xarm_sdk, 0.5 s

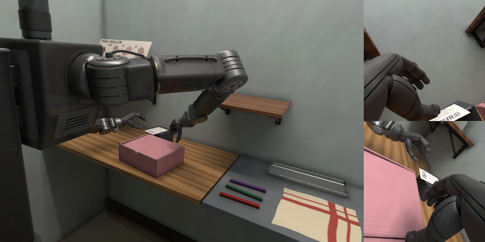R 555 -137 153, 8 25 -97, 60 76 24, 52, tips 13 7 104, 18 72 106, 3 72 105, -10 72 102, -23 74 92. L 680 120 132, 63 -62 -47, -49 15 -86, 34, tips 13 -16 104, 18 -62 105, 3 -63 105, -11 -63 102, -23 -65 92. Base. Camera -332 -563 528, 87 39 -29, 42 -90 7
right.set_servo_cartesian([555.1, -137.4, 153.4, 165.9, -5.1, 143.2])
right.set_gripper_position(550)
right.move_thumb(12.7, 7.0, 104.3)
right.move_index(17.7, 71.8, 105.5)
right.move_middle(3.4, 71.8, 105.1)
right.move_ring(-10.3, 72.3, 102.3)
right.move_little(-23.4, 73.5, 91.9)
left.set_servo_cartesian([680.0, 120.3, 131.8, -118.7, -12.1, -127.9])
left.set_gripper_position(357)
left.move_thumb(12.6, -16.2, 104.1)
left.move_index(17.8, -62.4, 105.2)
left.move_middle(3.3, -62.7, 105.2)
left.move_ring(-10.5, -63.4, 102.2)
left.move_little(-23.2, -64.6, 91.6)
base.move(0.0, 0.0, 0.0)

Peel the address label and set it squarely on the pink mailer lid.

right.set_servo_cartesian([555.1, -137.8, 153.3, 165.9, -5.1, 143.3])
right.set_gripper_position(553)
right.move_thumb(12.9, 7.1, 104.3)
right.move_index(17.8, 72.4, 105.5)
right.move_ring(-10.3, 72.2, 102.3)
right.move_little(-23.4, 73.3, 91.9)
left.set_servo_cartesian([680.1, 120.7, 85.1, -118.7, -12.1, -127.9])
left.move_thumb(12.7, -15.9, 104.1)
left.move_middle(3.4, -62.4, 105.1)
left.move_ring(-10.6, -63.5, 102.1)
left.move_little(-23.1, -64.4, 91.6)
base.move(0.0, 0.1, 0.0)
